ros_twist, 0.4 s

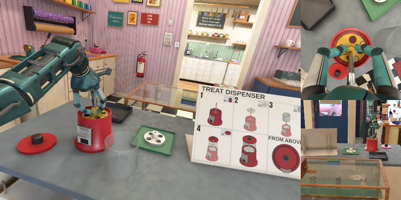R 645 66 144, 24 -14 -96, -85 -50 -14, 23, tips 0 -19 151, 17 10 151, -17 10 151. Base. Camera 184 -288 410, 90 28 -35, 34 -93 12

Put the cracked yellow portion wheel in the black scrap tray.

twist: {linear: {x: -0.001, y: 0.000, z: 0.136}, angular: {x: 0.00, y: 0.00, z: 0.00}}
gripper: {position: 0.007}
thumb: {thumb_x: 0.000, thumb_y: 0.008, thumb_z: -0.005}
index: {index_x: -0.009, index_y: -0.006, index_z: -0.008}
middle: {middle_x: 0.011, middle_y: -0.006, middle_z: -0.006}
cmd_vel: {linear: {x: 0.000, y: 0.000}, angular: {z: 0.000}}
